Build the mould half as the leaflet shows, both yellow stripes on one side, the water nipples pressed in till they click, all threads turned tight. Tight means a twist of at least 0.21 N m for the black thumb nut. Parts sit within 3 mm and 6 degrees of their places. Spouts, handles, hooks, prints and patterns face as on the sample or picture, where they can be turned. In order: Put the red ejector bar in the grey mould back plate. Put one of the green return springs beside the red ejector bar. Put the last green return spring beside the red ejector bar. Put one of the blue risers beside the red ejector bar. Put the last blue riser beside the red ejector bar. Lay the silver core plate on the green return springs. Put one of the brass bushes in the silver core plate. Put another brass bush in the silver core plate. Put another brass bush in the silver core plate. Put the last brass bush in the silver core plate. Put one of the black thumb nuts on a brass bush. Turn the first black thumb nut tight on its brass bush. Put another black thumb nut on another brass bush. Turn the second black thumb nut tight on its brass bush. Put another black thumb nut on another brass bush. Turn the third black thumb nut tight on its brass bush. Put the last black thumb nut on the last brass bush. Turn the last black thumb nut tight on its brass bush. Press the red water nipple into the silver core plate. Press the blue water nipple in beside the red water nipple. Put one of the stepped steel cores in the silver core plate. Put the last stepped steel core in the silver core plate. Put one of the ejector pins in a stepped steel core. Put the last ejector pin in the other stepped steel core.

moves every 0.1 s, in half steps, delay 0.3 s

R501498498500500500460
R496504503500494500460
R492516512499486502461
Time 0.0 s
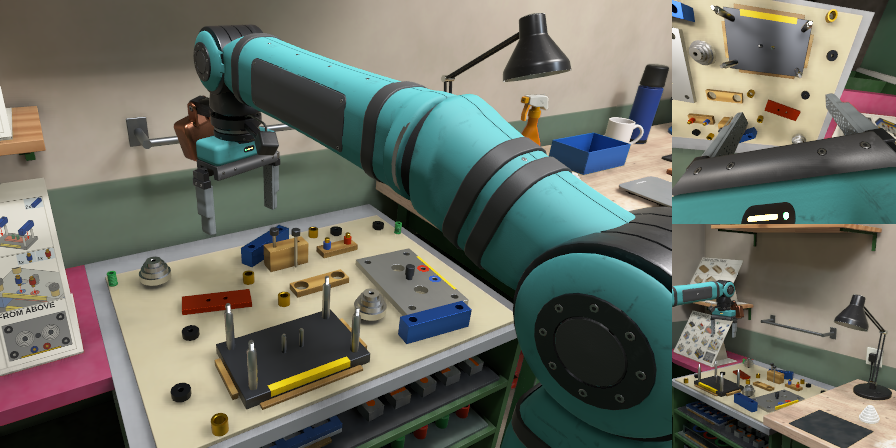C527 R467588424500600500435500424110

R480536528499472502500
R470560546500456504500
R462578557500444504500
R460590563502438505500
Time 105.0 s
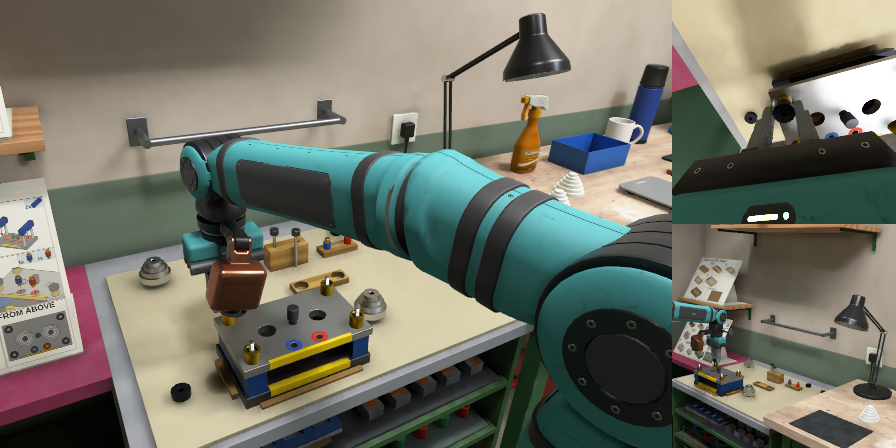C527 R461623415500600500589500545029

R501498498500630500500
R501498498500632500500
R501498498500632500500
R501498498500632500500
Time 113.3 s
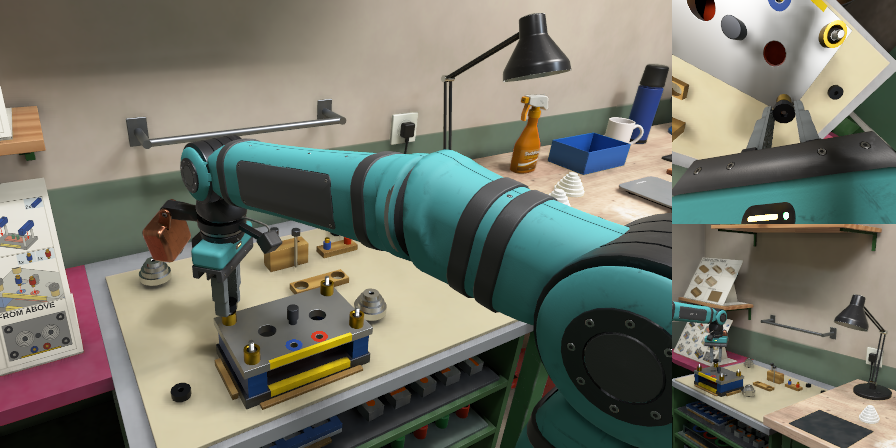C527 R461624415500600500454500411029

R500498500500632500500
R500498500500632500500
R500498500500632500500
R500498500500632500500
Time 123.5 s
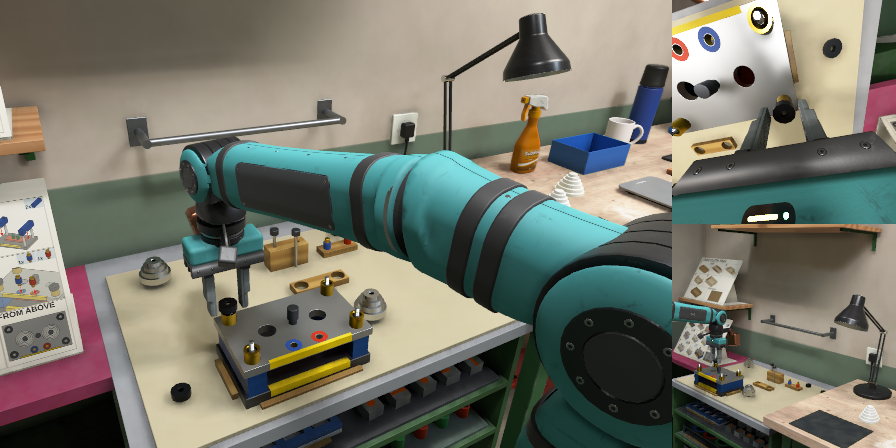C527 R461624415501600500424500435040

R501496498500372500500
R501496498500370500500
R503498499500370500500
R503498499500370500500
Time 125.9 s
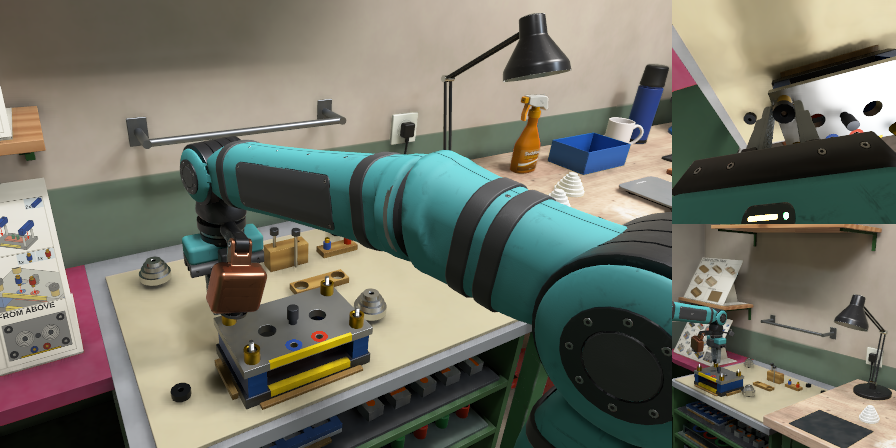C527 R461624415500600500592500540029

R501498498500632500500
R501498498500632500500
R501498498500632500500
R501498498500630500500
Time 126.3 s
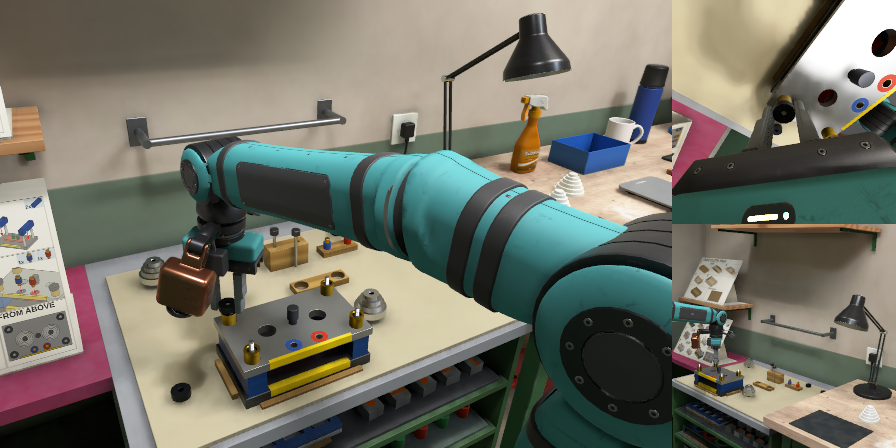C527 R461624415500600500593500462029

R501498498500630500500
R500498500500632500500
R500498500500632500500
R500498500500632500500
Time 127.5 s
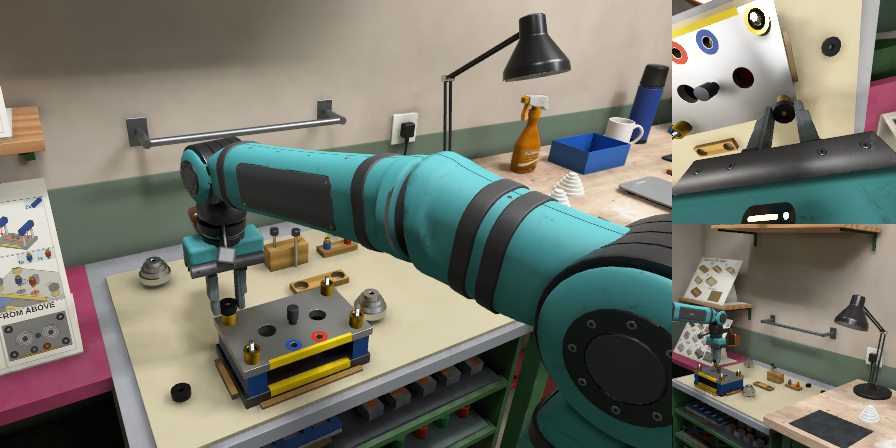C527 R461624415500600500404500473029

R500498500500632500500
R500498500500632500500
R500498500500632500500
R502498501500632500500
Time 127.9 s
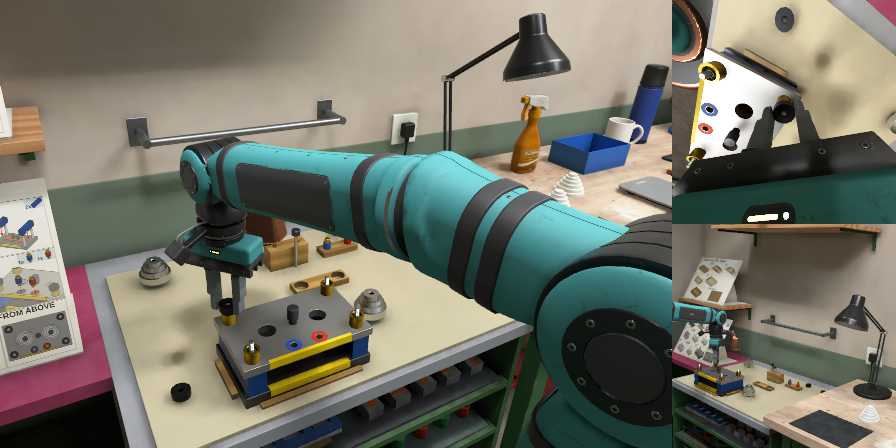C527 R461624415500600500415500552029

R502498501500632500500
R502498501500632500500
R501498498500632500500
R501498498500624500511
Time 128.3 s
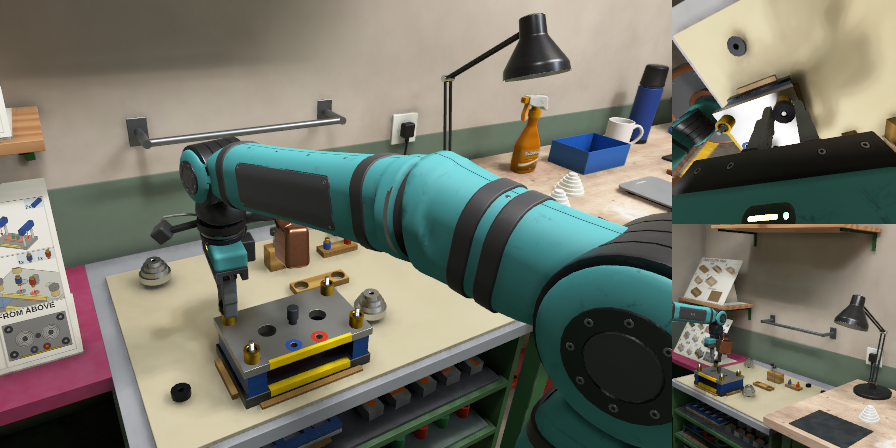C527 R461624415500600500481500598029

R501498498500586500500
hold
hold
R503498499500494500500
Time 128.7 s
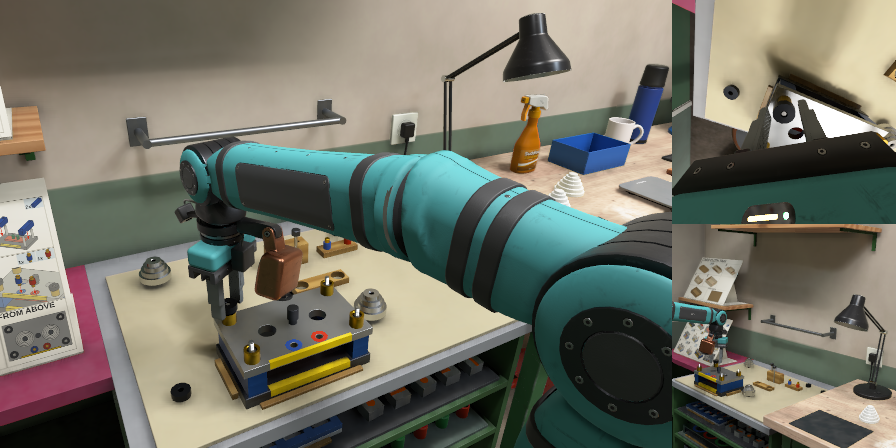C527 R461624415500600500553500585040

R503498499500454500500
R501498498500410500500
R501498498500380500500
R500498500500372500500
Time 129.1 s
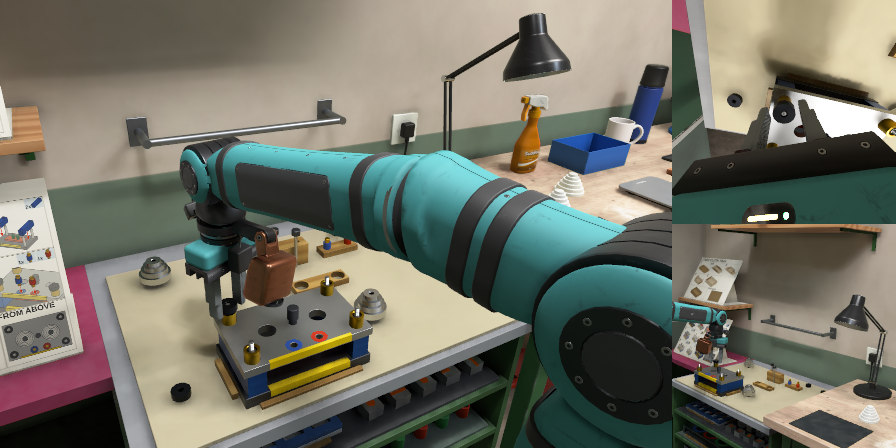C527 R461624415500600500550500587040

R501498498500370500500
R501498498500370500500
R501498498502370501500
R503498499502370501500
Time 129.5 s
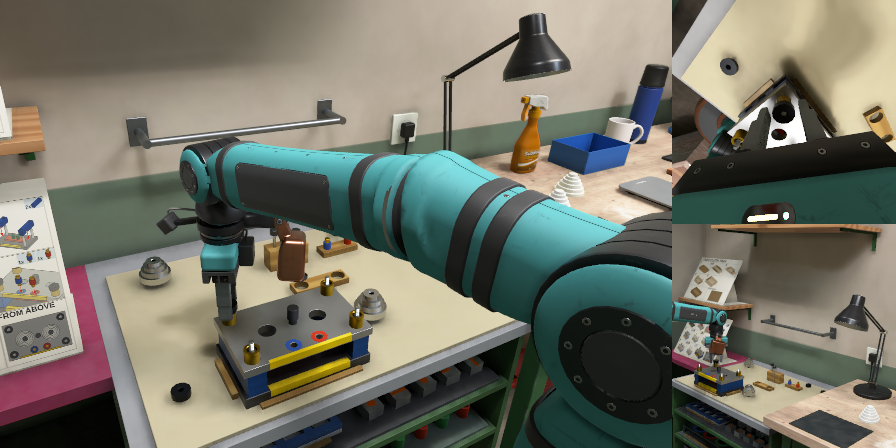C527 R461625416501600500476500597040

R503498499500370500500
R501498498500370500500
R501498498500370500500
R501498498499368502500
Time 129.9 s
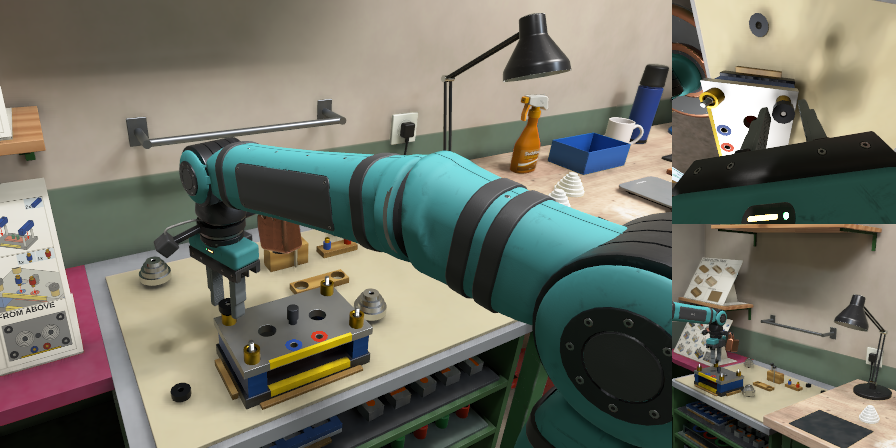C527 R461624415500600500412500548040

R503498499499368502500
R501498498499370502500
R501498498500370500500
R501498498500370500500
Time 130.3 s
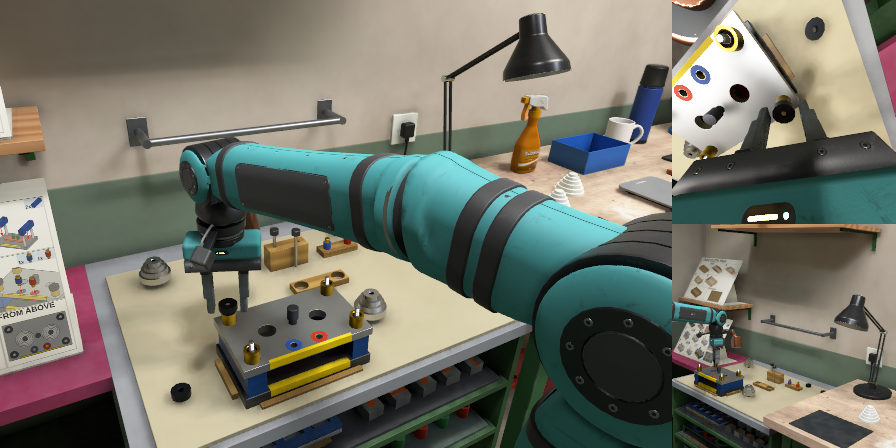C527 R461625415500600500405500468040

R501498498500370500500
R503498499499370502500
R503496499499370502500
R503498499499370502500
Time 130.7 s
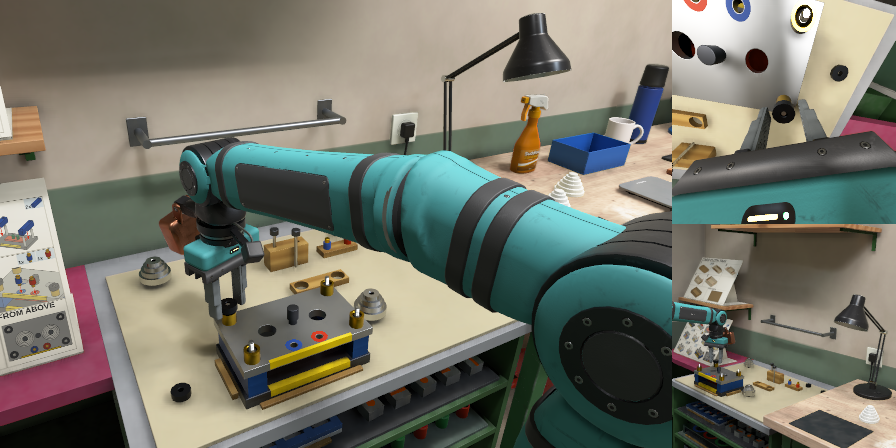C527 R461625415500600500458500409040

R501498498500370500500
R501498498500370500500
R500498500500370500500
R500498500500376500500
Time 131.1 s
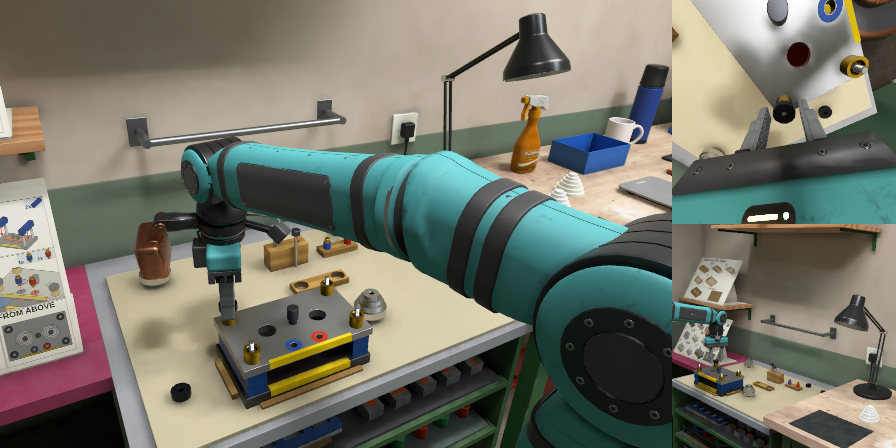C527 R461625415500600500538500407040

R501498498500406500500
R501498498500442500460
R501498498500474500500
R501498498500490500500
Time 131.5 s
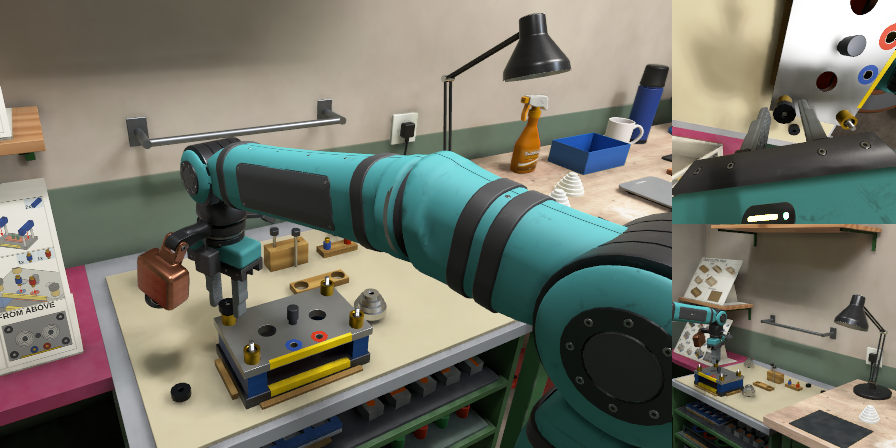C527 R461625415500600500591500458040

hold
hold
hold
hold
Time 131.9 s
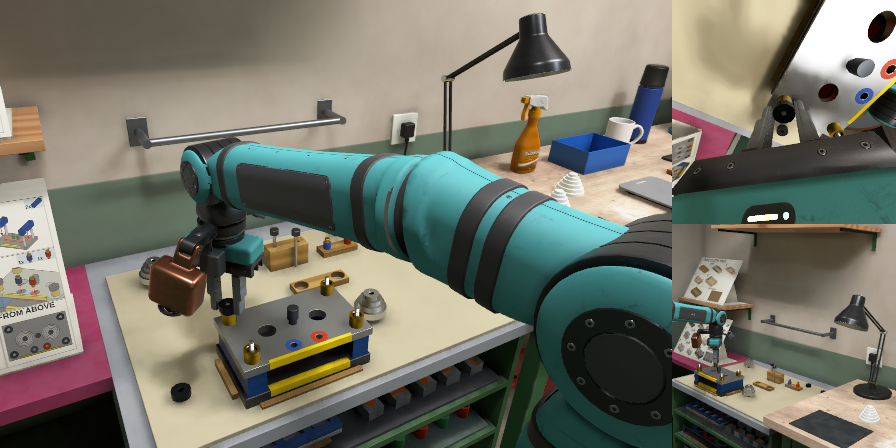C527 R461624415500600500595500470029

hold
R501498498500546500500
R500498500500592500500
R500498500500624500500
R500498500500632500500
R500498500500632500500
R500498500500632500500
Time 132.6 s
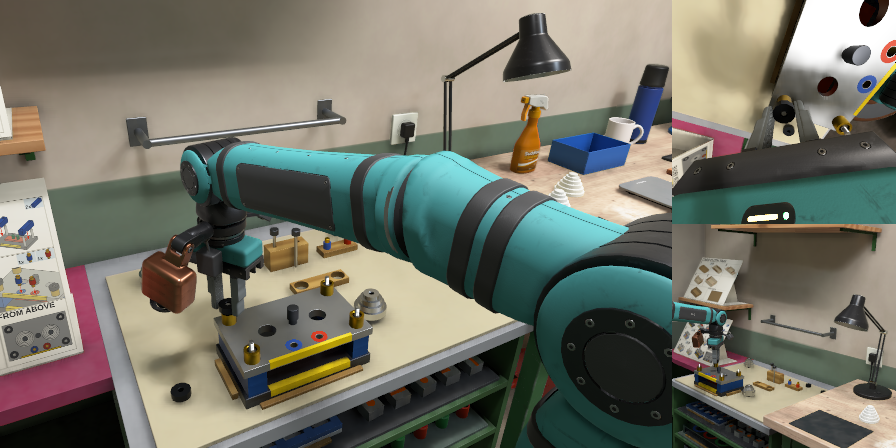C527 R461625415500600500579500439029

R501498498500632500500
R501498498500634500500
R501498498500634500500
R500498500500630500500
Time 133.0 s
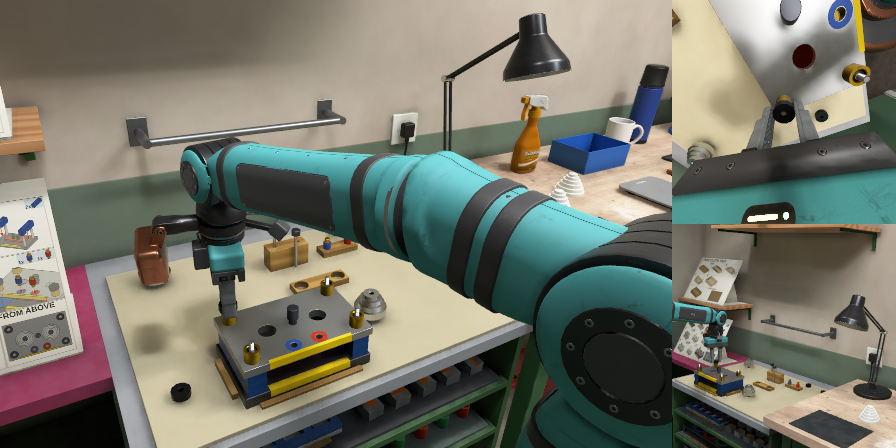C527 R461625415500600500509500400029

R500498500500614500500
R500498500500594500500
R500498500500582500500
R500498500500578500500
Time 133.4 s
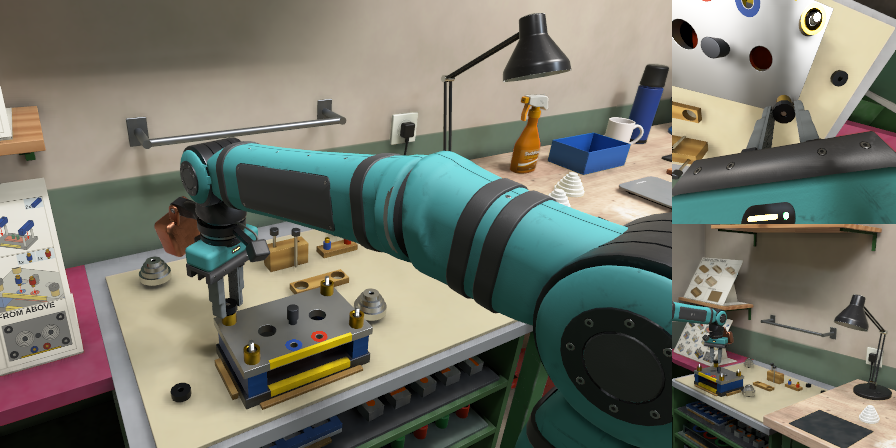C527 R461625415500600500433500426029

R500498500500578500500
R500498500500578500500
R500498500500578500500
R500498500500576500500
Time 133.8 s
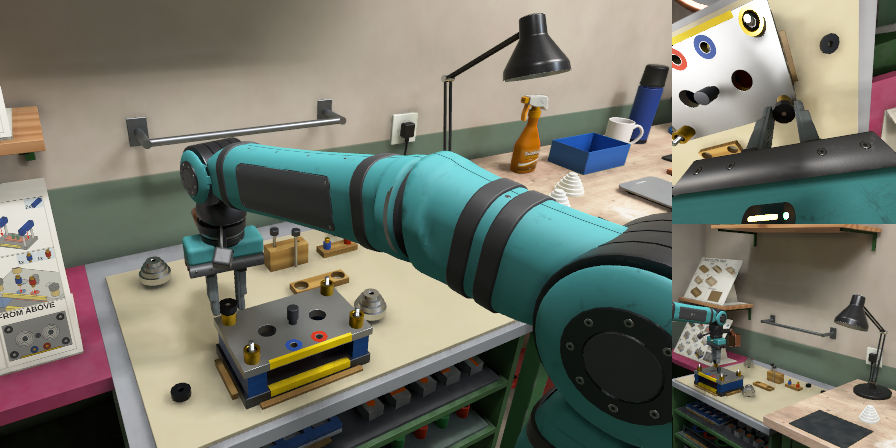C527 R461625415500600500404500470029

R500498500500576500500
R500498500500576500500
R500498500500578500500
R500498500502578501500
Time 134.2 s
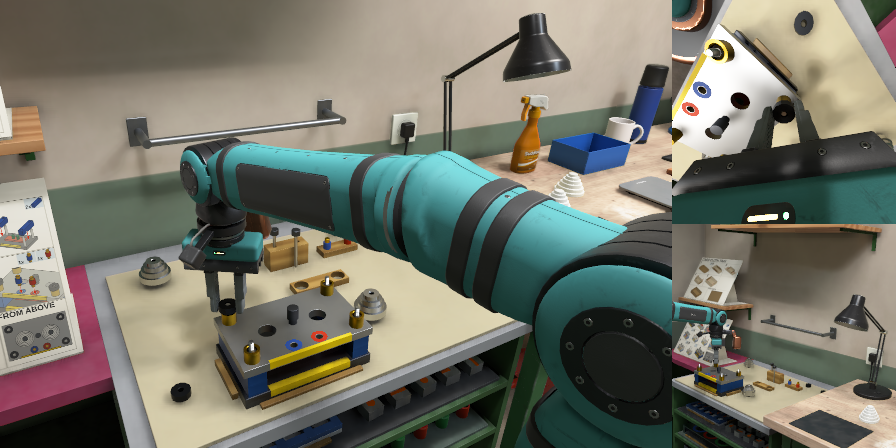C527 R461625415500600500402500518029

R500498500502578501500
R501498498500484500500
hold
hold
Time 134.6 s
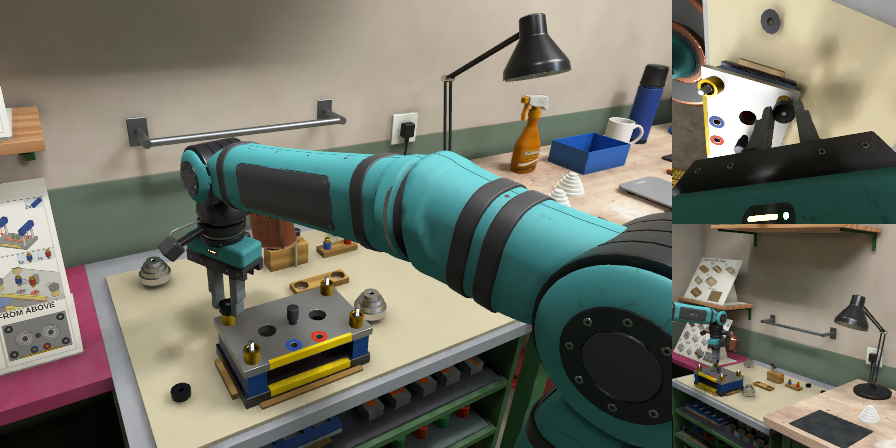C527 R461625415500600500421500561029

hold
hold
R501498498500516500500
R501498498500536500500
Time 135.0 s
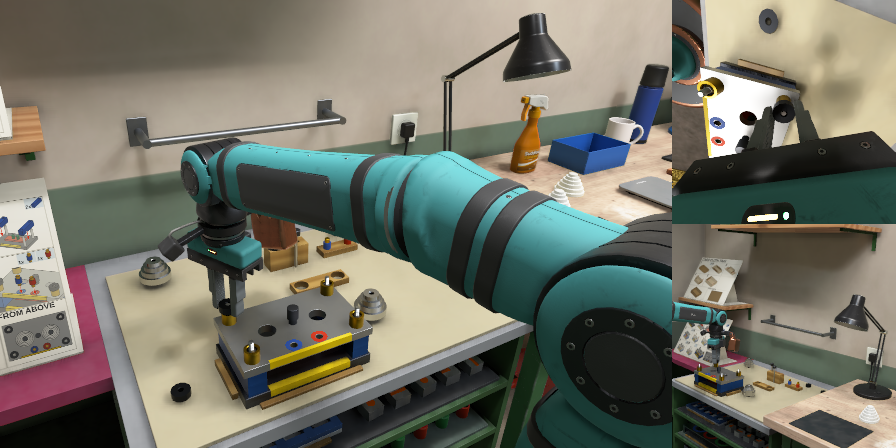C527 R461625415500600500415500552028

R501498498500552500500
R501498498500552500500
R501498498500536500500
hold
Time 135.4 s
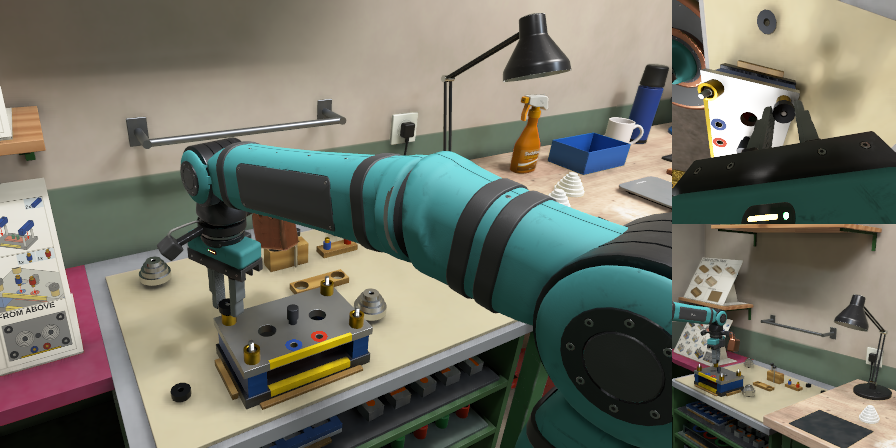C527 R461625415500600500422500562028

hold
hold
R501498498500528500500
R501498498500550500500
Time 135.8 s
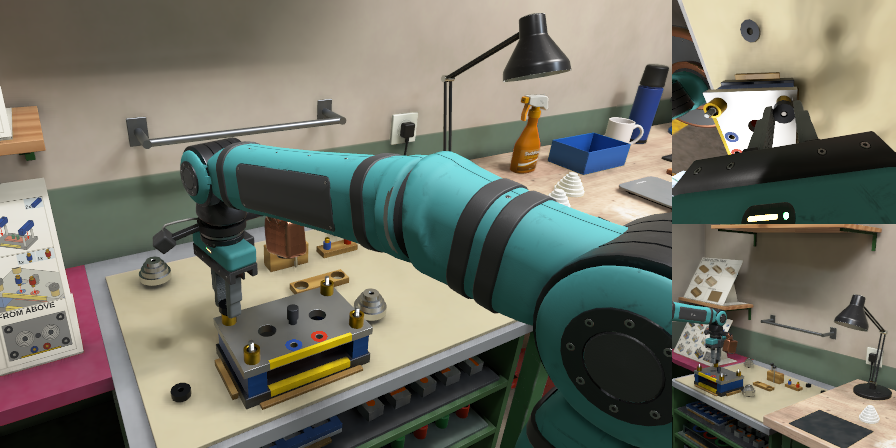C527 R461625415500600500435500576027

R501498498500546500500
hold
hold
hold
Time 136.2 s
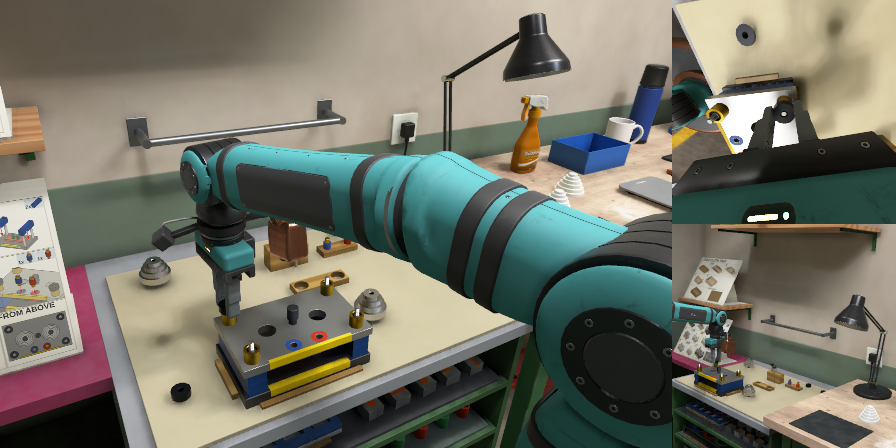C527 R461625415500600500450500586027

R503498499500504500513
hold
hold
R501498498
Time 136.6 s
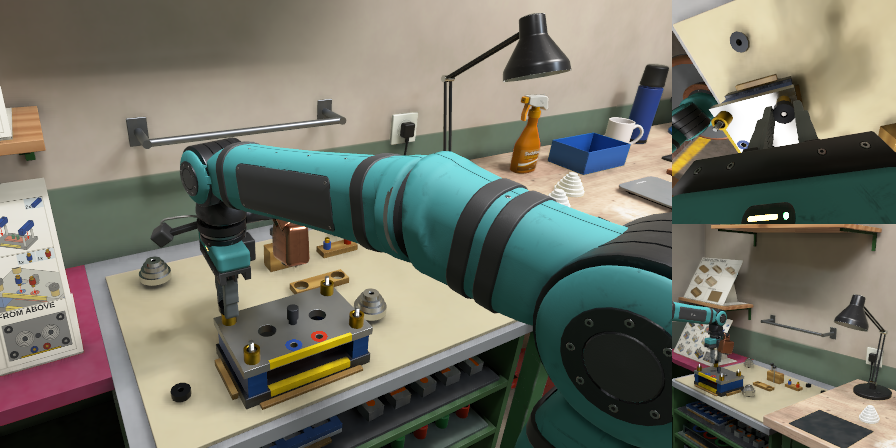C527 R461625415500600500454500589027

R501494498
R501480498
R499466497500494500510
R495462491500466500500
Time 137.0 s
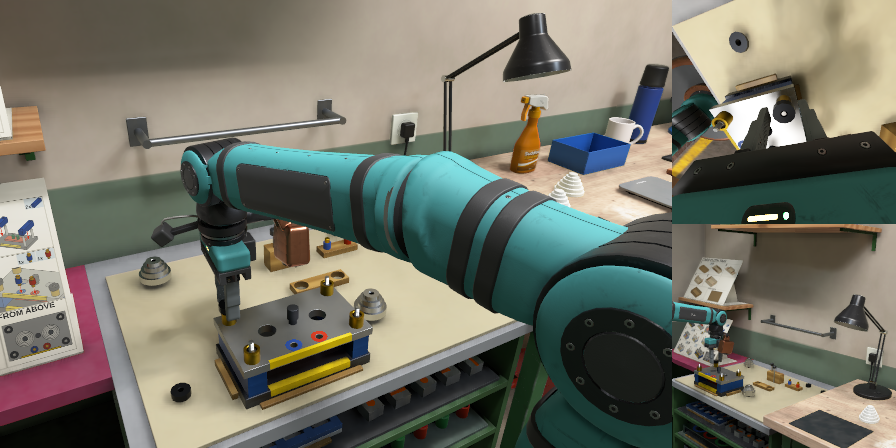C527 R461625415500600500455500589040

R491470482500434500500
R483488470500406500500
R477506460500392500500
R472520452500388500500
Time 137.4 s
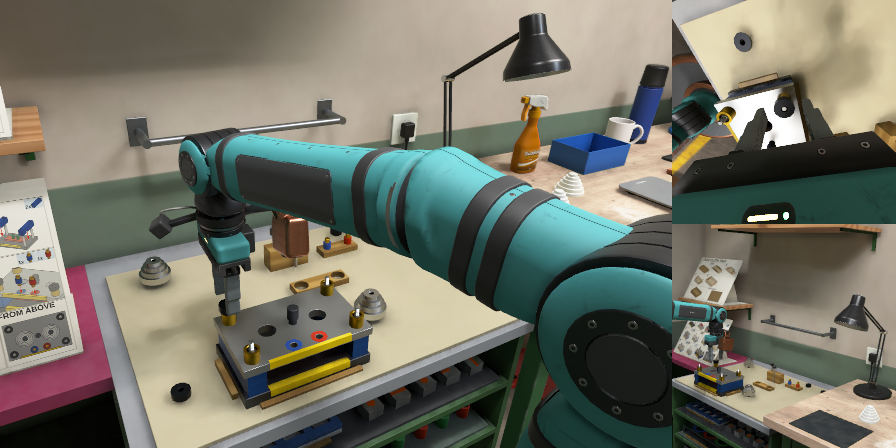C527 R461620415500600500445500584050

R469526448500386500500
R468528445499386502500
R466530445499386502500
R468532445499386502500
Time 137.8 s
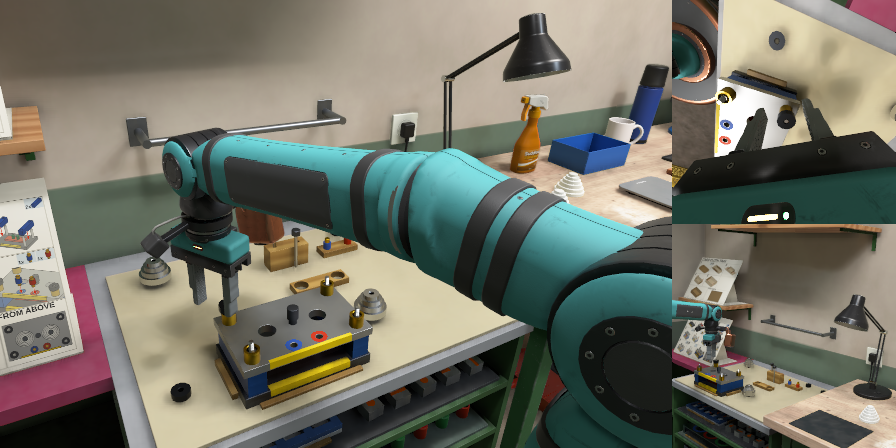C527 R456621408501600500405501532050

R468532450500386500500
R472536456500388500500
R479540464500396500500
R488546479499424502500
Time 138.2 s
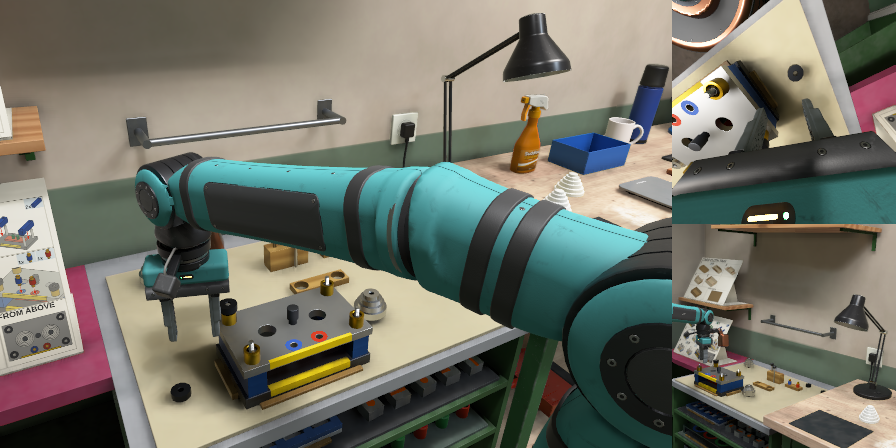C527 R450627398500600500408501461050

R496550489497456501500
R501540498499482502500
R503526499
hold
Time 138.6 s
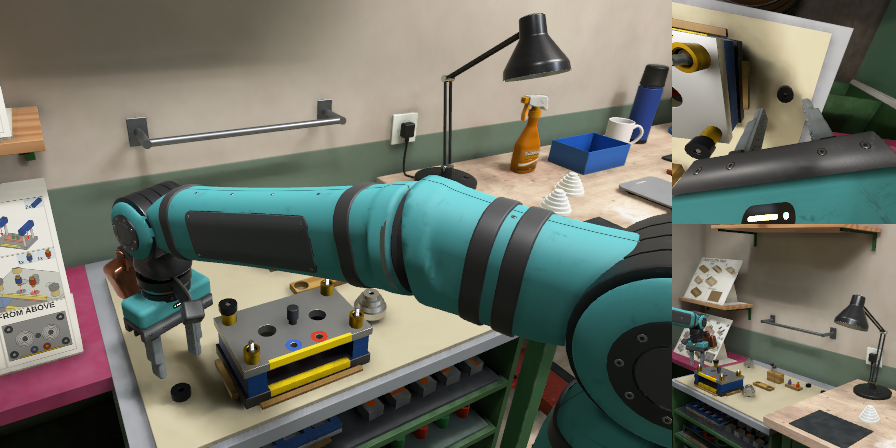C527 R446635392501600501445501417050

R501502498500500500500
hold
hold
hold
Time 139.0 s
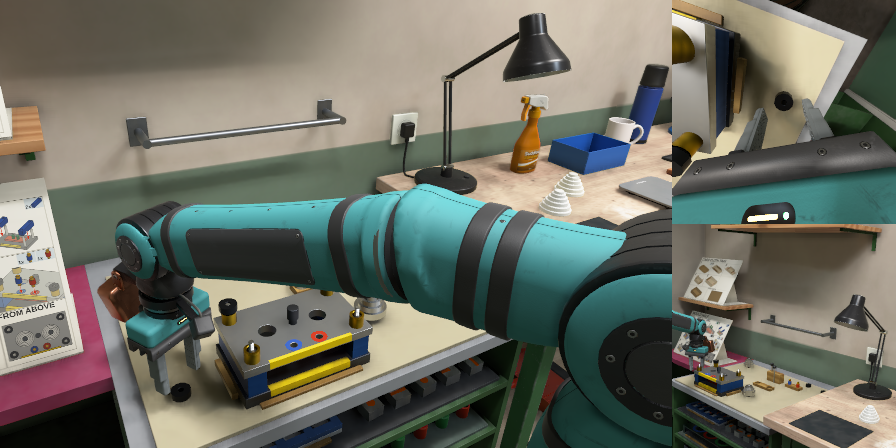C527 R446640392500600500449500414050

R503506499
R503516499
R502530501
R502536501
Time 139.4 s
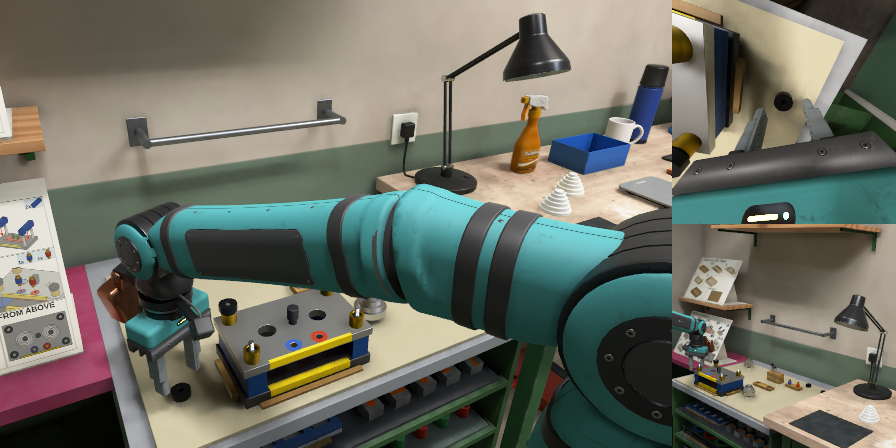C527 R446640392500600500449500414050

R500532500
R501522498
R501512498
R503504499
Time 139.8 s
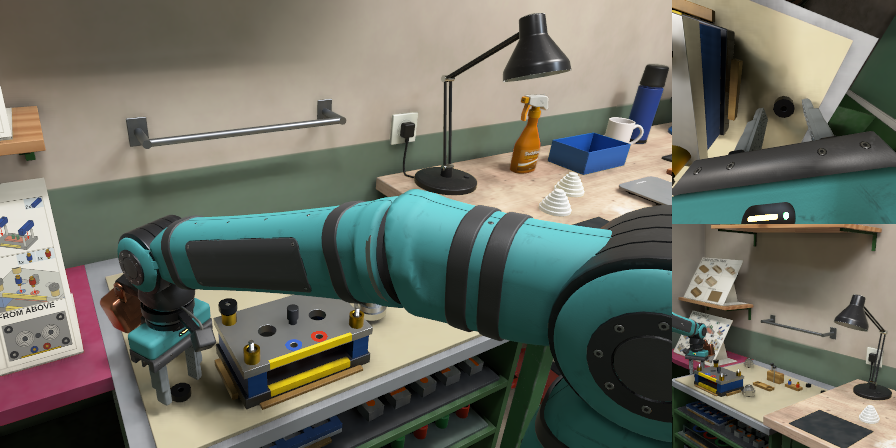C527 R446646393501600500449500414050

hold
R503498499500500500460
R501498498500500500460
R501498498500500500460
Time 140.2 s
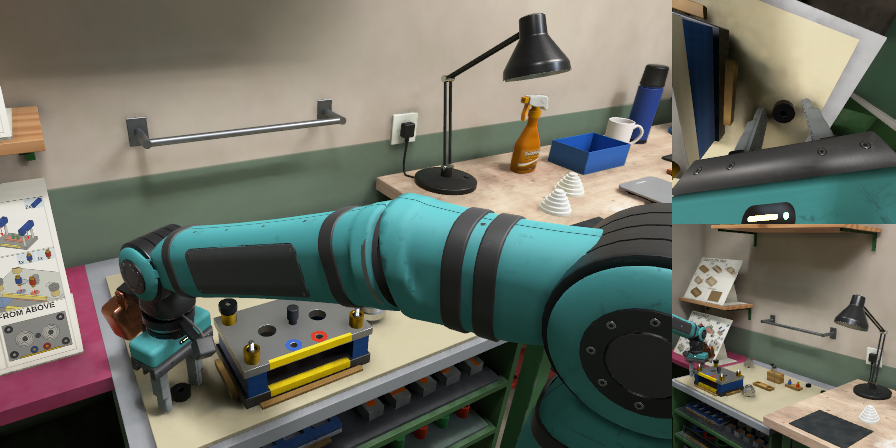C527 R446648392500600500449500414050

R501498498500500500471
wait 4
R503482499500498500500
R504462500500492500500
R511430501499460502500
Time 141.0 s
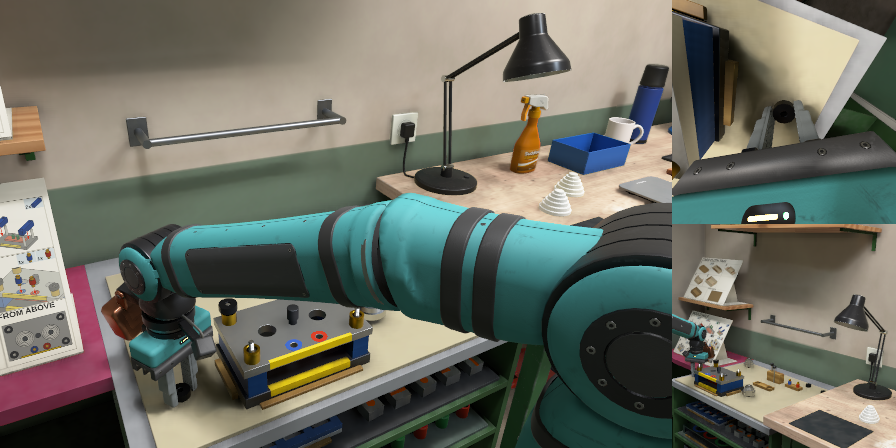C527 R446648392501600500449500414028

R520406500499426502500
R529390500500402500500
R533388500500392500500
R535404501500388500500
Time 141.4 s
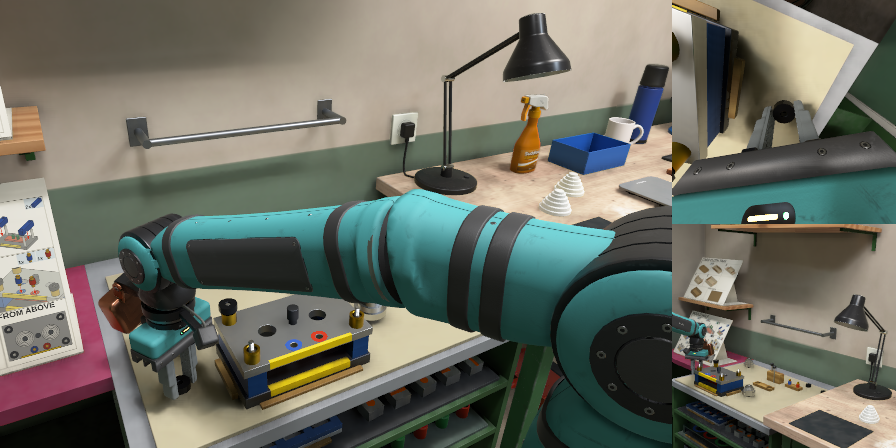C527 R447640393500600500461500408028

R539424501500386500500
R546446501500386500500
R550466501501386498500
R555480501501386498500
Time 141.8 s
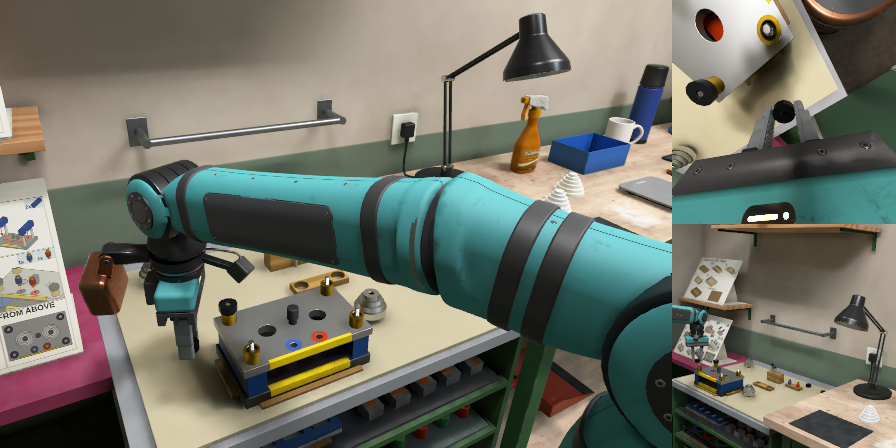C527 R453622393500600500528501404028

R555492501501386498500
R555498501498386499500
R553502500498386499500
R546504501501390498500
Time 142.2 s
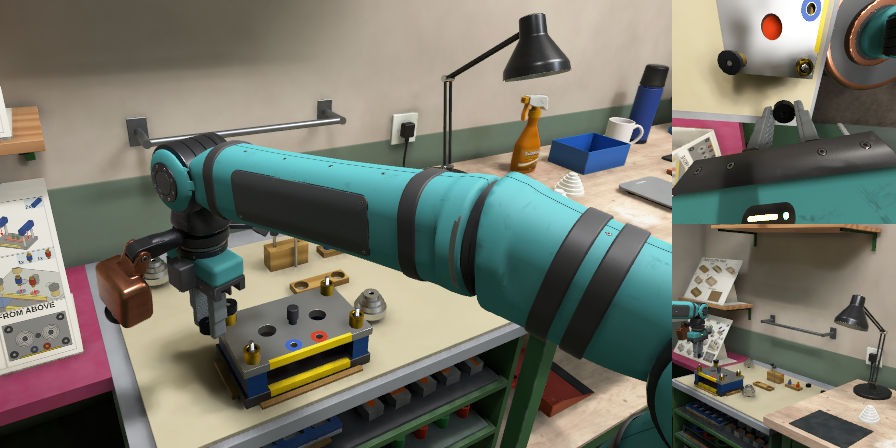C527 R462616393500600501584501446028

R539508501501396498500
R527510499501416498500
R516510499500438500500
R507508499500464500500
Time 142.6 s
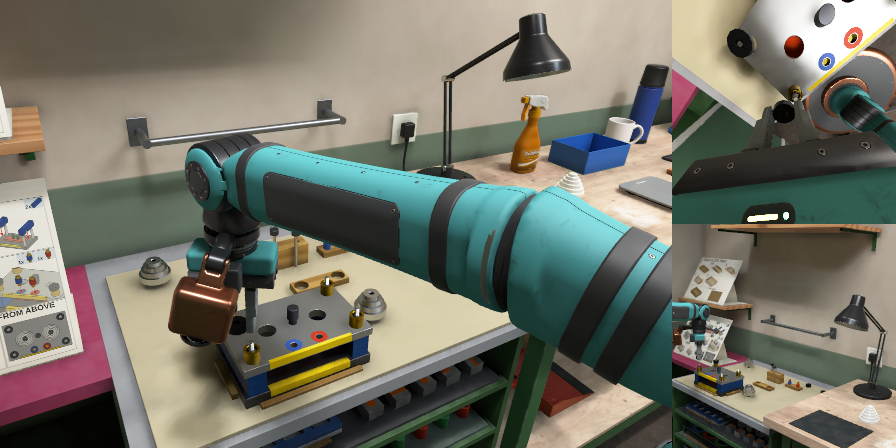C527 R471617393499600500599501513028

R503504499500480500500
hold
hold
hold
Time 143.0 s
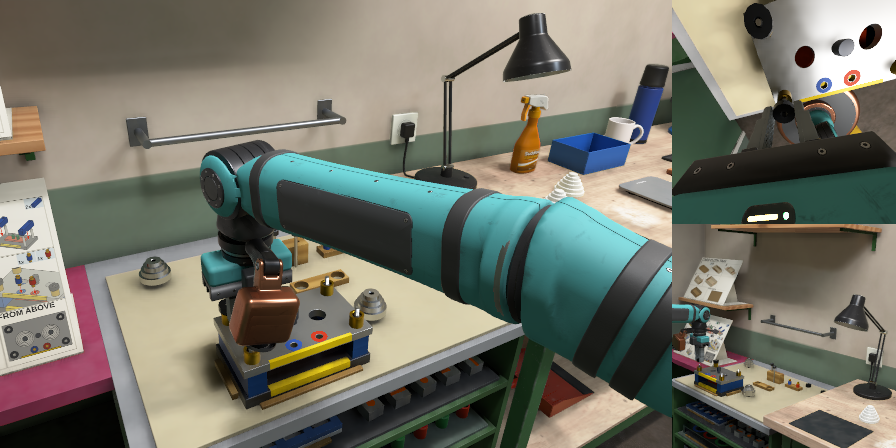C527 R474619394500600500588500548028

R503498499
R503502499
R503506499
R501508498
R501508498
R501508498
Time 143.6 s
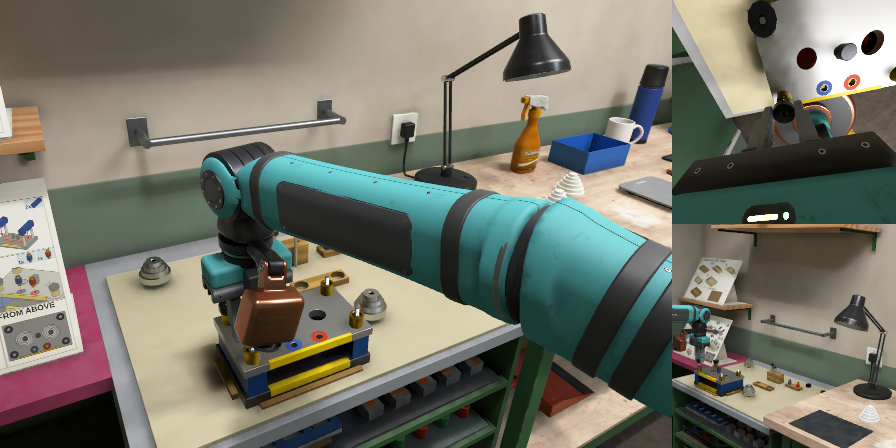C527 R474619394500600500587500550028

R501508498
R501510498
R501510498
R503508499
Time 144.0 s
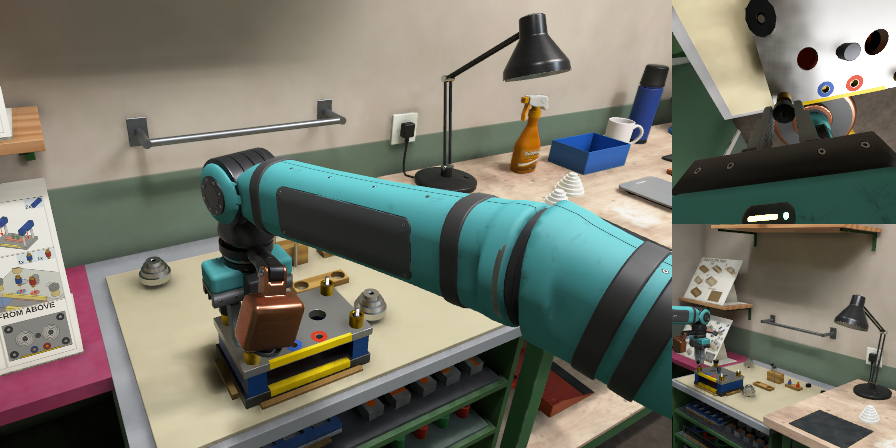C527 R474621394500600500587500550028

R503506499
hold
hold
R501502498500544500500
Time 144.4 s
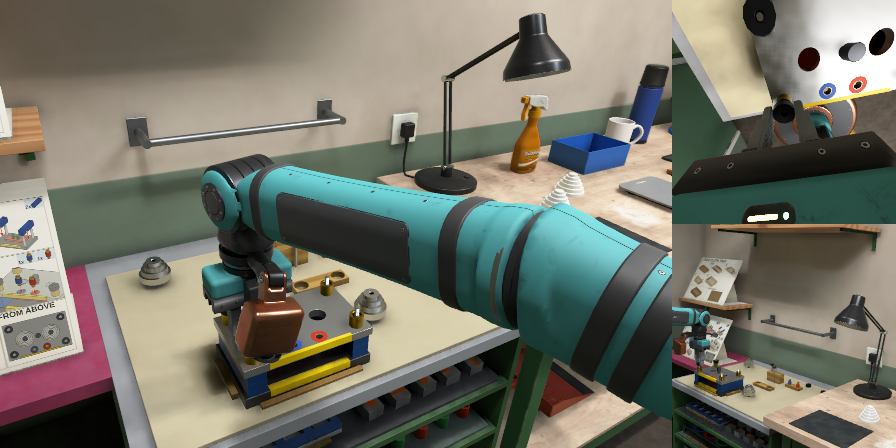C527 R474623394500600500587500550028

R501502498500590500500
R501502498500624500500
R501502498500632500500
R501502498500634500500
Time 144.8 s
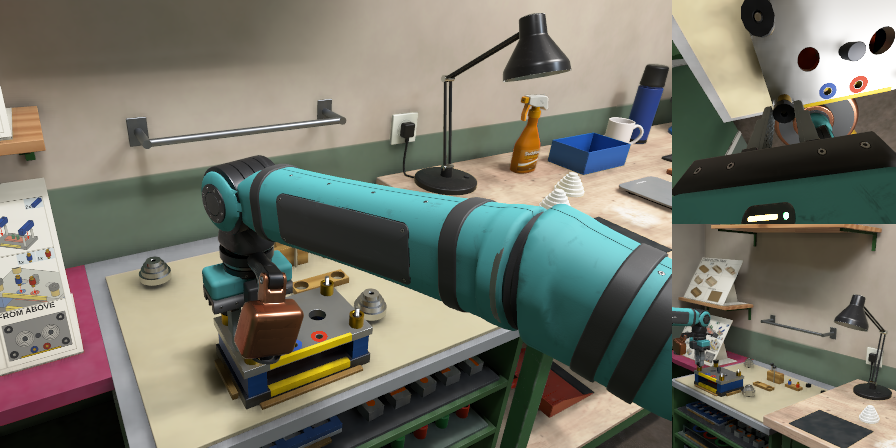C527 R474623394500600500593500537028

R501502498500632500500
R501502498500632500500
R501502498500632500500
R501502498500634500500
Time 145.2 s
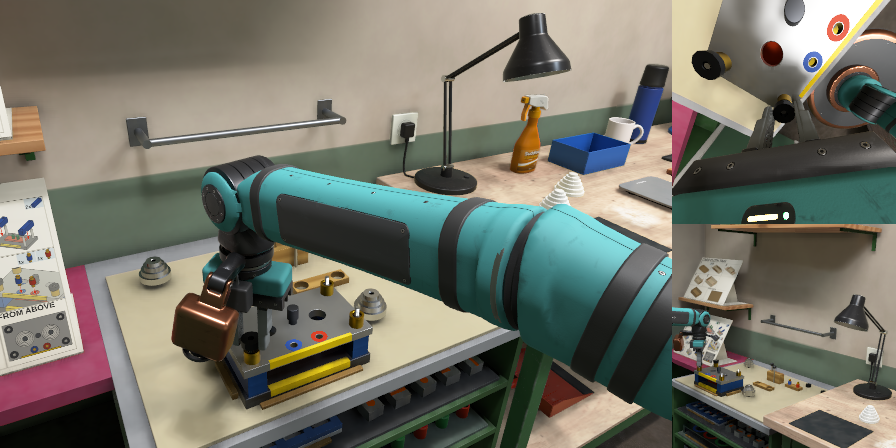C527 R474623394500600500591500458028

R501502498500634500500
R501502498500634500500
R501502498500632500500
R501502498500632500500
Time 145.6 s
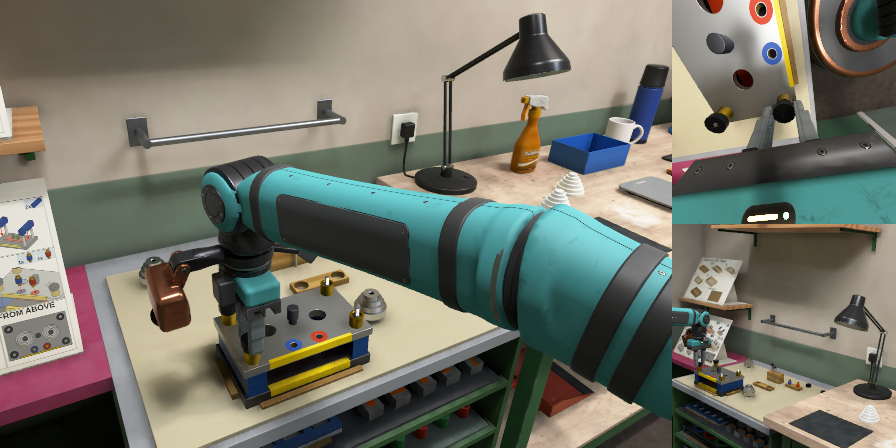C527 R474623394500600500530500405028

R501502498500632500500
R501502498500634500500
R501502498500634500500
R501502498500634500500
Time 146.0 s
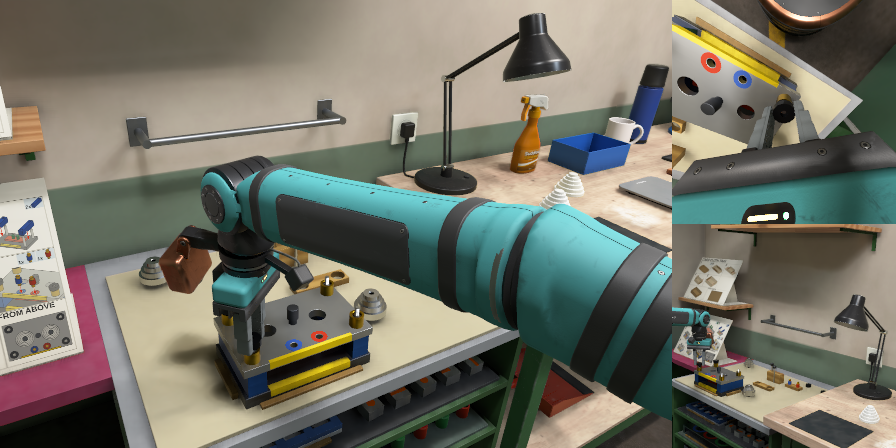C527 R474623394500600500451500413028

R501502498500632500500
R501502498500632500500
R501502498500632500500
R500502500500634500500
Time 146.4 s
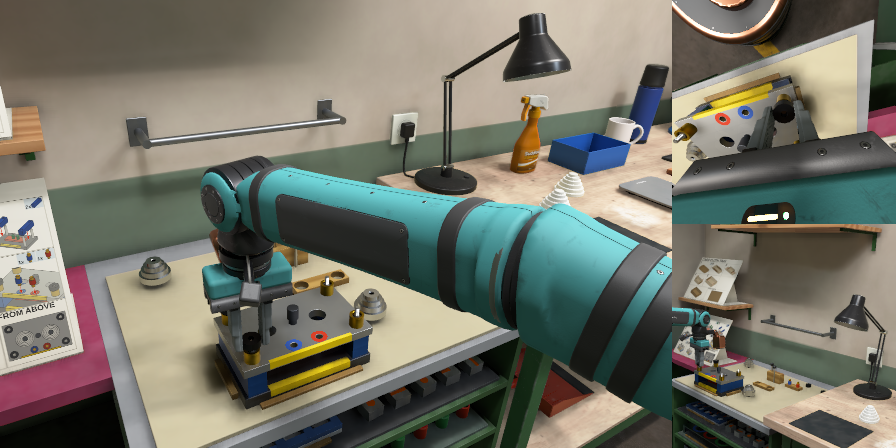C527 R474623394500600500402500478028

R500502500500634500500
R501502498500634500500
R501502498500632500500
R501502498500632500500
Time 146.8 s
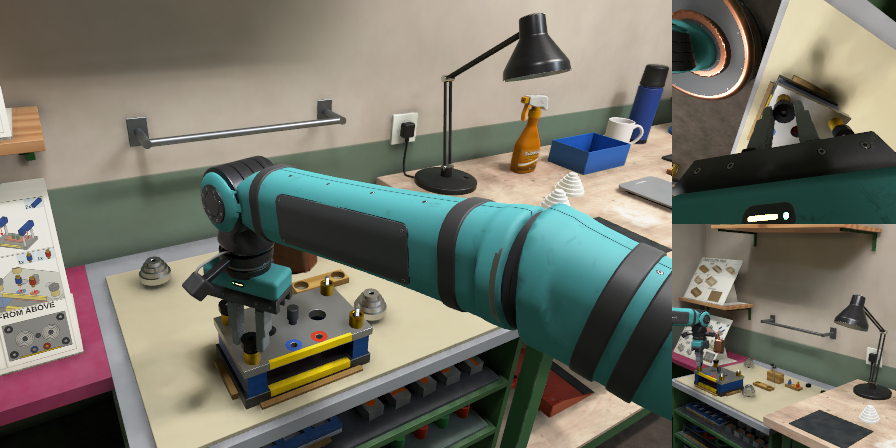C527 R474623394500600500418500557028

R503502499500632500500
R503502499500634500500
R503502499500626500512
R503502499500588500500
